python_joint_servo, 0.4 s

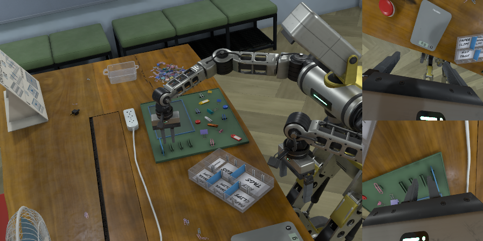R joints 96 40 -110 55 -77 79 -60, 569 -359 78, 0 0 -100, 95 -30 0, 24. L joints 126 59 -103 104 112 -103 46, 397 282 281, 0 0 -100, 0 -100 0, 110. Torso joints 317. Base. Camera 979 1120 1238, -25 -78 -57, -92 37 -10
right.servo_j([1.668, 0.704, -1.925, 0.954, -1.336, 1.383, -1.052])
right.gripper.move(0.024)
left.servo_j([2.196, 1.035, -1.790, 1.823, 1.958, -1.802, 0.798])
left.gripper.move(0.110)
torso.move(0.317)
base.move(0.000, 0.000, 0.000)

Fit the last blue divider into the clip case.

right.servo_j([1.593, 0.594, -1.887, 0.612, -1.307, 1.406, -1.401])
